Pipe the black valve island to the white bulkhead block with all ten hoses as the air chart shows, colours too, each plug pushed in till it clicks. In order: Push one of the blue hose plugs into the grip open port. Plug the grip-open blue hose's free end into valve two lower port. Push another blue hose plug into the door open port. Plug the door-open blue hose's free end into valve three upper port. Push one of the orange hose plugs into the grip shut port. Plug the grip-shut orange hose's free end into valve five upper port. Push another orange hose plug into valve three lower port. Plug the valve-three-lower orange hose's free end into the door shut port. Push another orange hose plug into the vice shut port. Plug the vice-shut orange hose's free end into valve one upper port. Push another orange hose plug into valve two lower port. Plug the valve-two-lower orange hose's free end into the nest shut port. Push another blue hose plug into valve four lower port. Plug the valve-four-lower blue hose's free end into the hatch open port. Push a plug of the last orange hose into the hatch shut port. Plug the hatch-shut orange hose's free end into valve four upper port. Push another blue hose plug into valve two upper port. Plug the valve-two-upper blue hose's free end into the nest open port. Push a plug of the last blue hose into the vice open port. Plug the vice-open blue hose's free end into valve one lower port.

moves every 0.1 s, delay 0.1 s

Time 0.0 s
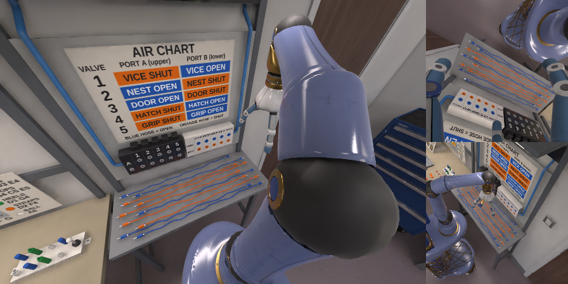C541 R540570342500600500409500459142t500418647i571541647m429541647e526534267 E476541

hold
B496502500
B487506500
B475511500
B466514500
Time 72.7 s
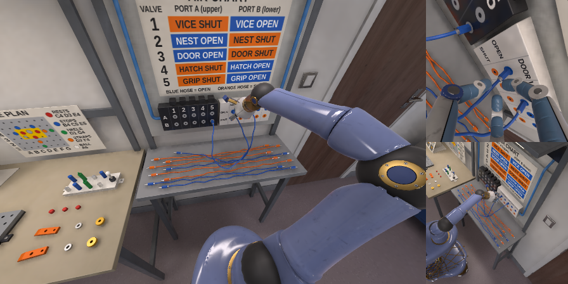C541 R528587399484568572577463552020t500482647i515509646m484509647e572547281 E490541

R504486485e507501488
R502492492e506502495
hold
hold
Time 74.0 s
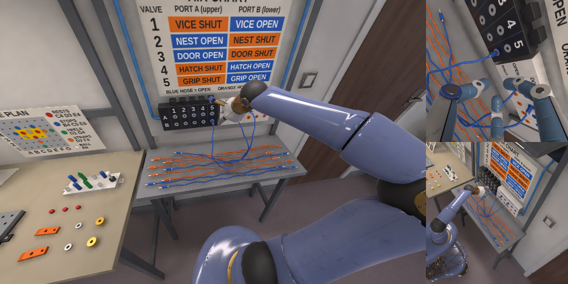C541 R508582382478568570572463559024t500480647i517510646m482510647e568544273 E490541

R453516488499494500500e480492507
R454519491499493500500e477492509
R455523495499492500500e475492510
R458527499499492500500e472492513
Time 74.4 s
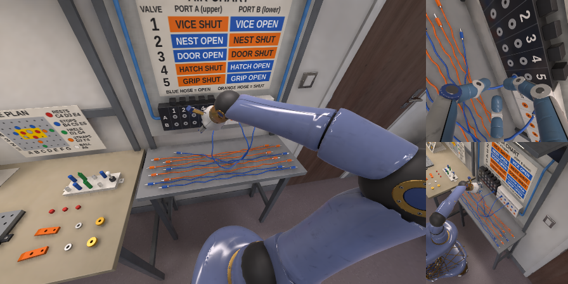C541 R488589377472569567566463566024t500480647i517510646m482510647e558540276 E490541

R461531504500491500500e471494516
R465534508500490500500e473497520
R471537513499490500500e478501527
R476539517499489500500e487507536
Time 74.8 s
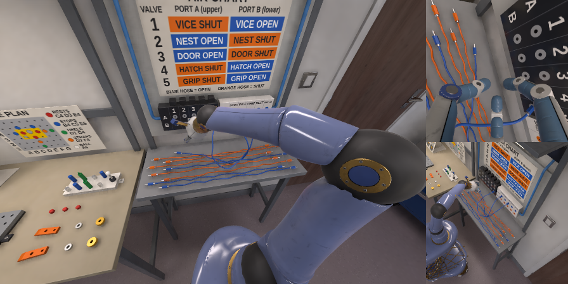C541 R472603379464570562556463574024t500480647i517510646m482510647e546538285 E490541

R481541519500489501500e496513543
R485544521500489500500e501518547
R488546522499489500500e503523548
R490546521499489500500e503527547
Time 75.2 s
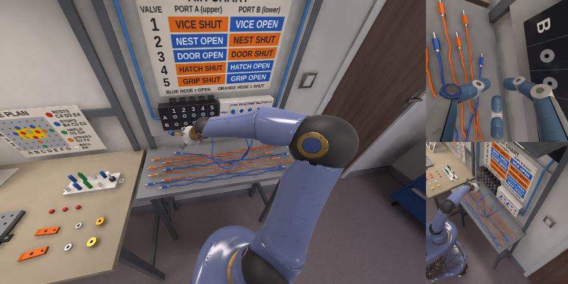C541 R463621387456571555544464582024t500480647i517510646m482510647e545545303 E490541

R493543518499491500500
R494538515500492499500
R495530512500494500500
R497522508500496500500
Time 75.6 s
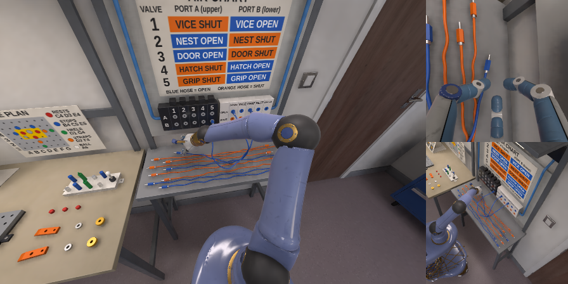C541 R459638394449572548533465588024t500480647i517510646m482510647e546555318 E490541

R499512504
hold
R500501500
hold
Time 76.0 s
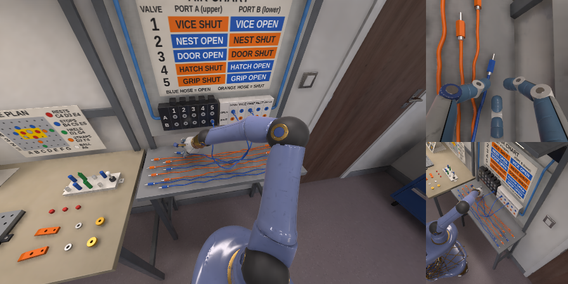C541 R459642395448572546531465589024t500480647i517510646m482510647e545557320 E490541

R499500500t500501500i499500500m501500500
R495501501
R489503502500501500500
R485505503e486503506
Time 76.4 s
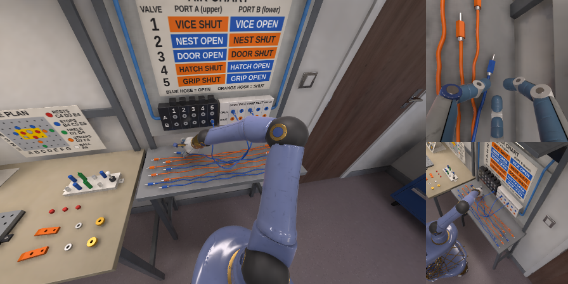C541 R457643395448572546531465588023t500481647i517510646m483510647e542557321 E490541

R484505504500501500500e488506508
R485506504e489507510
R486508504e490508510
R492509506e495510510
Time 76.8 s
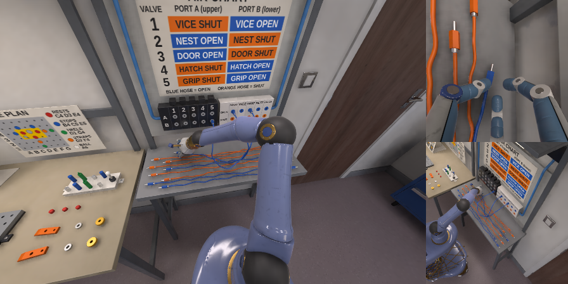C541 R451646397449572547532465588022t500481647i516510646m483510646e538560325 E490541

R498509509500501500500e501512510
R501504511e506512510
R502501510e508511509
R502499507
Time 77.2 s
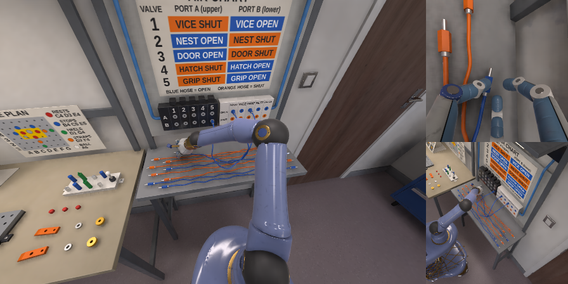C541 R450649401450572547532465588022t500481647i516510646m483510646e540565329 E490541

hold
hold
hold
hold
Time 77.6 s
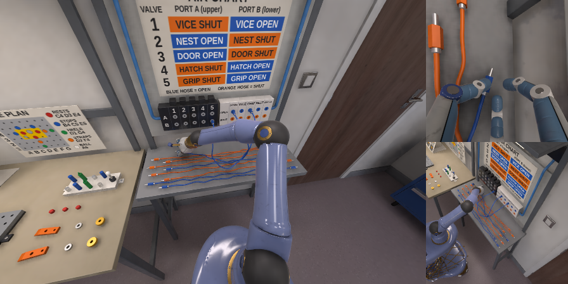C541 R450649402449572547533465588022t500481647i516510646m483510646e540566329 E490541

R505500497500499500500m501499500e509502500
R511500495500498500500e518505500
R513503495500498500500e517504500
R509507496e510502500
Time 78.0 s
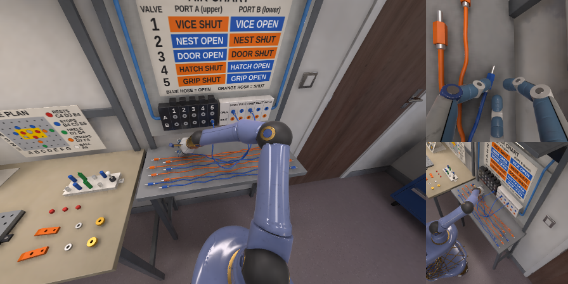C541 R453648401449572547531465588022t500481647i516510646m484509646e545567329 E490541

R504509497e504503502
R502508499e503505503
Re502504502
R501503501
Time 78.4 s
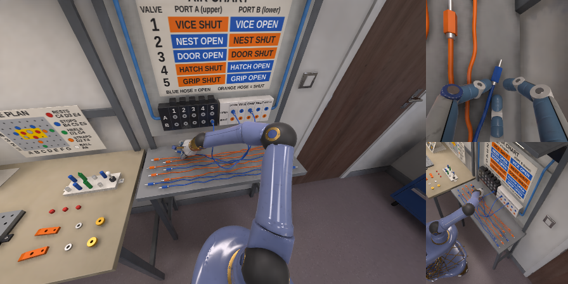C541 R454651400448572546530465589020t500483646i516510646m484509646e547568330 E490541

hold
hold
Rt500503501i496498500m504498500
hold
